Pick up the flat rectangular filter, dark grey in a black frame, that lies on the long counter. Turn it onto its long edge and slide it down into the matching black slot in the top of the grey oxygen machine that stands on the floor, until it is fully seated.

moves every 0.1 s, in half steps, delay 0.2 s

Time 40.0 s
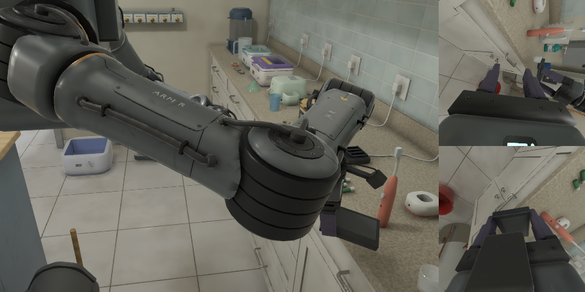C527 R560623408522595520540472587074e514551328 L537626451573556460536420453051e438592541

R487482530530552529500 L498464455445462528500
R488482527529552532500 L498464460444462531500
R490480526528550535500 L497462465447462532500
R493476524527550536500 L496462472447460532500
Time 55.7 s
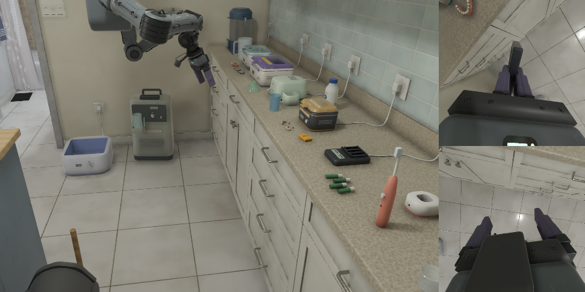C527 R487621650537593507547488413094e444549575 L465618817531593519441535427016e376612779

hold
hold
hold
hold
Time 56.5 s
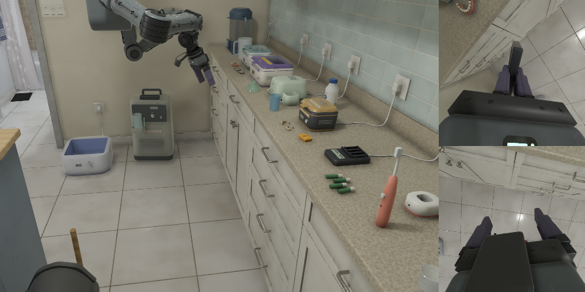C527 R487621651537593507547488413094e444549576 L465618818531593519441535427016e375612781

R500510500e500510500 L500510500e500510500
R500520500e500520500 L500520500e500520500
R500528500e500530500 L500528500e501530502
R500536500e500536500 L500536500e500536500
R500544500e500542500 L500544500e499540498
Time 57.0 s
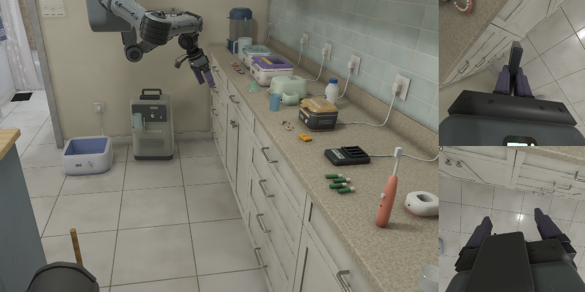C527 R487624651537593507547488413094e444552576 L465621819531593519441535427016e375614781

R500550500e497544499 L500552500e496542493
R500546500e497542499 L500546500e498540497
R499540498e500540500 L500538500e500540500
R500538500e500538500 L500536500e501540502
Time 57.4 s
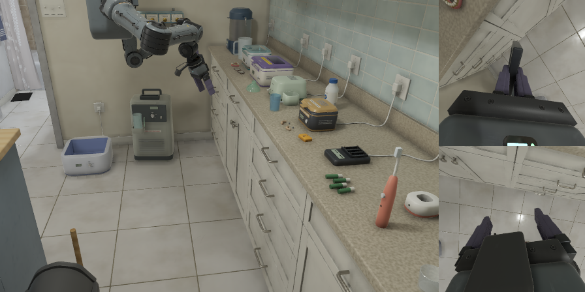C527 R487633651537593507547488413094e443561576 L465631819531593519441535427016e375623780

R500540500e500540500 L500540500e500540500
R500542500e500540500 L500542500e500540500
R500540500e500540500 L500538500e501540502
R500538500e500540500 L500538500e500540500
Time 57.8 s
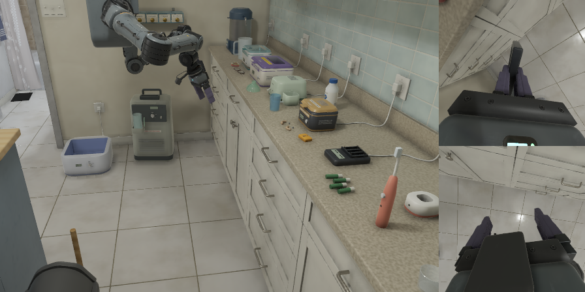C527 R487642651537593507547488413094e443570576 L465640818531593519441535427016e375632780

R500538500e500540500 L500538500e500540500
R500540500e500540500 L500542500e500540500
R500540500e500540500 L500540500e501540502
R500540500e500540500 L500538500e501540502
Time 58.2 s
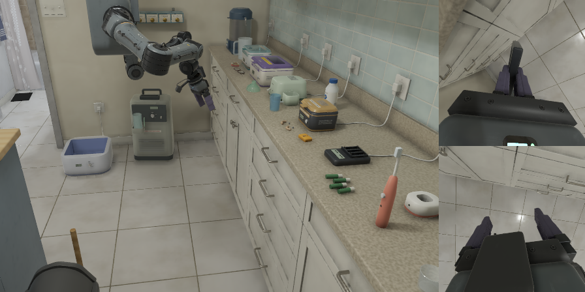C527 R487651651537593507547488413094e443579576 L465649818531593519441535427016e375641780

R500540500e500540500 L500540500e500540500
R500540500e500540500 L500540500e500540500
R500540500e500540500 L500540500e500540500
R500538500e500540500 L500538500e500540500
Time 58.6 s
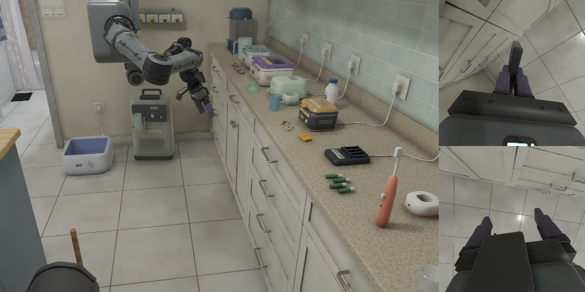C527 R487661651537593507547488413094e443588576 L465658818531593519441535427016e375650780

R500540500e500540500 L500538500e500540500
R500540500e500540500 L500538500e500540500
R500538500e500540500 L500540500e500540500
R500538500e500540500 L500538500e501540502
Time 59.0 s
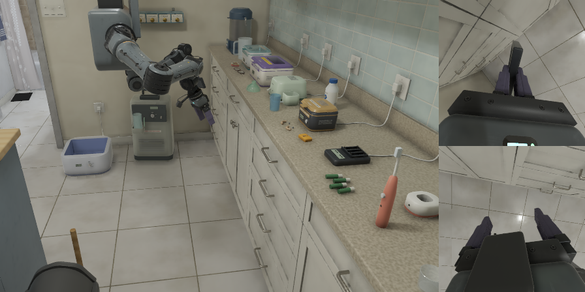C527 R487669651537593507547488413094e443597576 L465667818531593519441535427016e375659780

R500538500e501540502 L500538500e501540502
R500532500e503536501 L500530500e503538505
R500522500e503528501 L500522500e504532507
R500512500e502516499 L501512502e502518503
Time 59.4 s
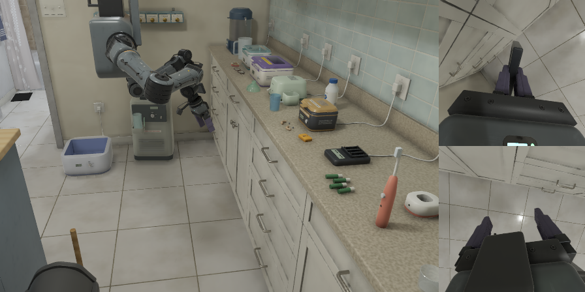C527 R487678651537593507547488413094e443606576 L465676818531593519441535427016e375668780

hold
L500502500
hold
hold
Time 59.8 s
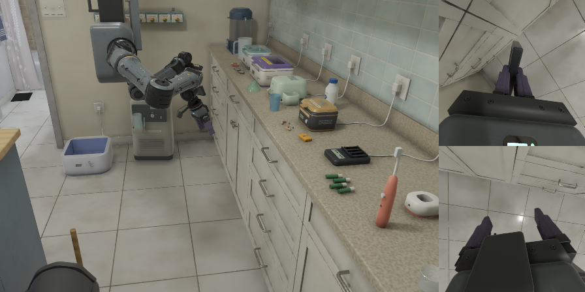C527 R487681651537592507547488413094e444610576 L465678819531593519441535427016e376672781

hold
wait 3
L478510522502494499500
L454520544503488498500
L434528562503484498500
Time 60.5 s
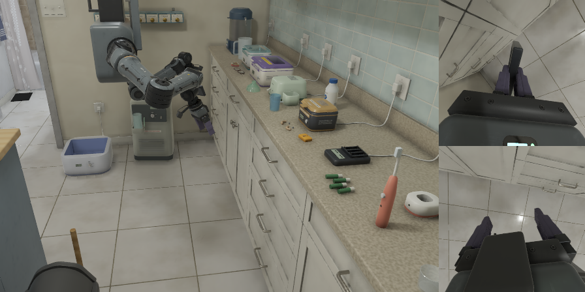C527 R486681651537593507547488413094e444610576 L465679819531593519441535427016e376672781

L421534576506480499500
L418536582506478499500
L416536583506478499500
L415534582507478501500
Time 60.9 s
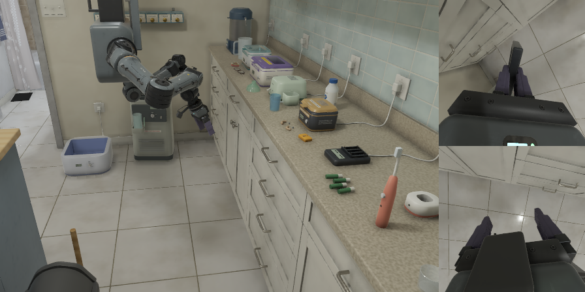C527 R486681651537593507547488413094e444610576 L451685832530592525450538422016e368673775

L415532582507478501500
L414530580506478499500
L415528577504478500500
L413524574502478503500
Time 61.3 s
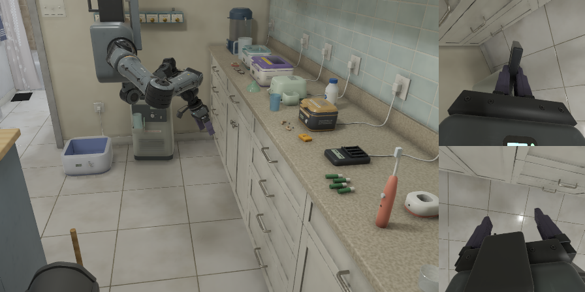C527 R486681651537593507547488413094e444610576 L432692850526591534464541416016e369674765

L410520573500478504500
L406514570500478504500
L408510565498478505500
L408506560495480507500
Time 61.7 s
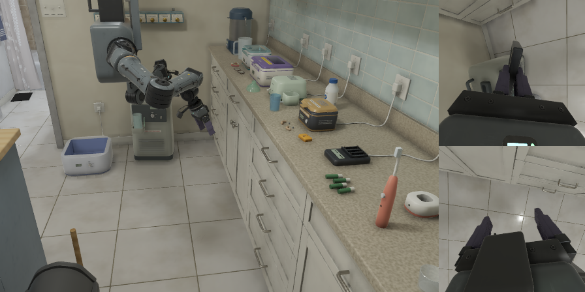C527 R487681651537593507547488413094e444610576 L412698866519590538478542412016e377674764

L405502560492480507500
L404500558492480507500
L408498553492480507500
L423498543494484506500
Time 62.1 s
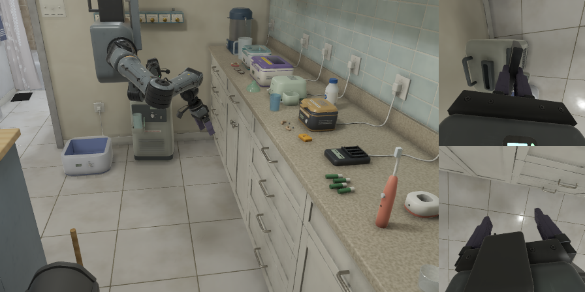C527 R487681651537593507547488413094e444610576 L391700880509593537491538408016e376673775

L441500533496488505500
L469500518
L491500505
hold
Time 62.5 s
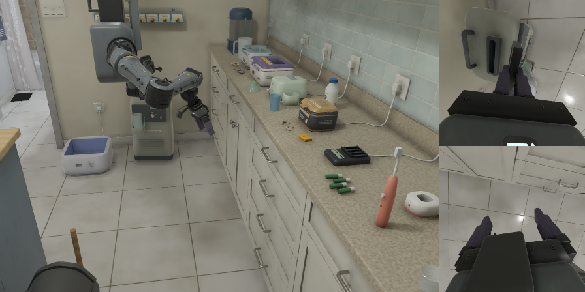C527 R486681651537593507547488413094e444610576 L374699890500594533501533406016e371671787

hold
hold
hold
hold
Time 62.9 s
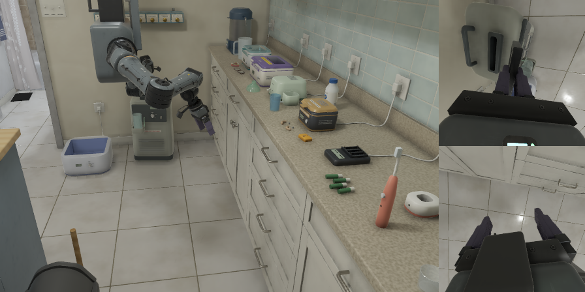C527 R487681651537593507547488413094e444610576 L373700890500594533501533406016e371671787

L501500502
hold
hold
hold
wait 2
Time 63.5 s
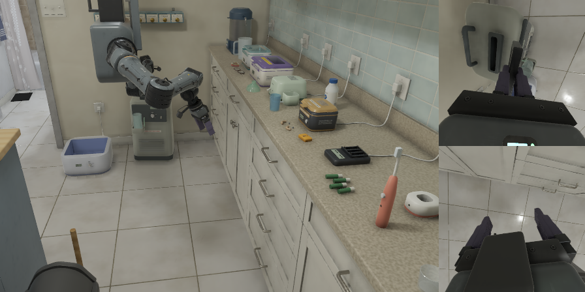C527 R486681651537593507547488413094e444610576 L373700891500594533501533406016e371671788

hold
L496504518493498499500
L495510540485498502500
L492510559479500500500
L491512569477500499500
L490514572475498500500
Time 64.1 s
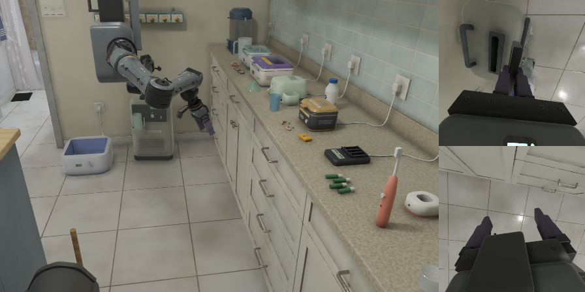C527 R486681651537593507547488413094e444610576 L372701896499597525502525403016e371668794

L491516569475498500500
L492518559478500498500
L494520547484500500500
L496522525491500500500
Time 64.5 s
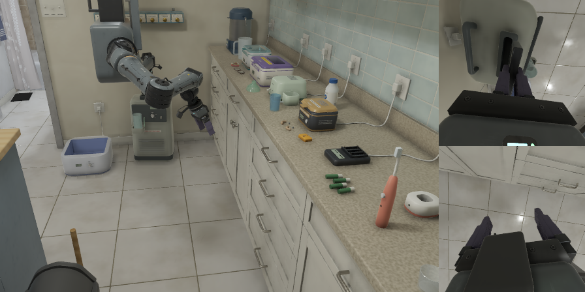C527 R486681651537593507547488413094e444610576 L370705912500600505503505400016e373655817

L499520507
L501516497
hold
hold
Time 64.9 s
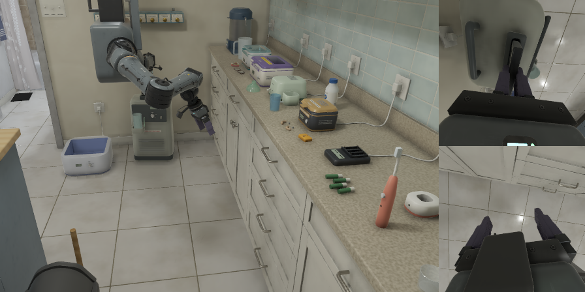C527 R486681651537593507547488413094e444610576 L369709917500600499503499400016e375643829

hold
hold
hold
hold
